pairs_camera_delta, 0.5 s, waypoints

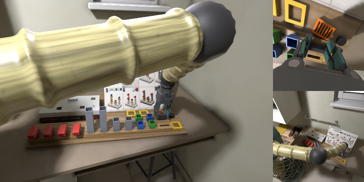R 141 126 931, -7 86 51, 98 -3 19, 49. Camera 633, 6 -86 -51

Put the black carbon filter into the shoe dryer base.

position x=-8 y=-66 z=-36 grip=-6
